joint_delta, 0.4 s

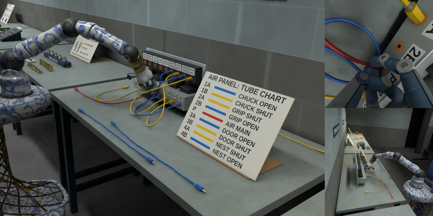R joints 25 56 -31 65 59 52 -72, 634 -389 78, 50 -1 -86, 86 0 50, 26, tips 0 28 101, 10 -14 138, -8 -15 137. Torso joints 524. Base. Camera -287 -1720 609, 56 75 -36, 81 -59 2

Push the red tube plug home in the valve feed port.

R502497508511507491486490i481512496m518512495
